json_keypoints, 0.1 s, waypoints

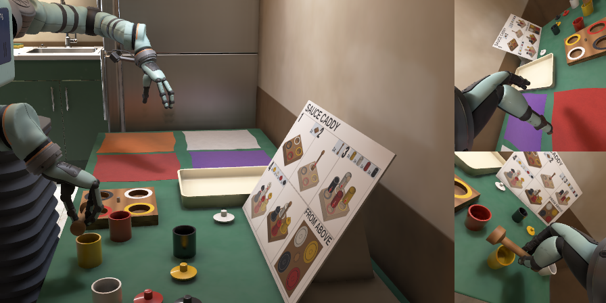R 342 -380 102, 5 0 -100, 99 -10 5, 9, tips 12 22 105, 18 42 105, 3 45 105. L 439 172 202, 0 0 -100, -70 72 0, 81, tips 13 10 103, 18 -89 104, 3 -89 105. Base. Camera 531 -1219 483, 8 95 -29, 100 -8 1
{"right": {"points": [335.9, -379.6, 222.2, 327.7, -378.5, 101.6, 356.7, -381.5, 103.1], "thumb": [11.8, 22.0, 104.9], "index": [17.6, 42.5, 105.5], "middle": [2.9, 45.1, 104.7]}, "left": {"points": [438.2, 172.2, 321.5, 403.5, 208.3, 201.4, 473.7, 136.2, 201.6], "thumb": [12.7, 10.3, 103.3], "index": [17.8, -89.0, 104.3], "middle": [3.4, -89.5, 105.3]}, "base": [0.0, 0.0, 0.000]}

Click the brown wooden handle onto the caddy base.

{"right": {"points": [336.0, -379.5, 229.7, 332.2, -378.8, 109.3, 352.1, -380.8, 110.4], "thumb": [15.0, 39.0, 100.3], "index": [16.9, 35.4, 101.8], "middle": [3.2, 41.9, 103.1]}, "left": {"points": [438.4, 172.0, 321.8, 403.1, 207.7, 201.7, 473.8, 136.1, 201.8], "thumb": [12.7, 10.2, 103.3]}, "base": [0.2, -0.4, 0.000]}
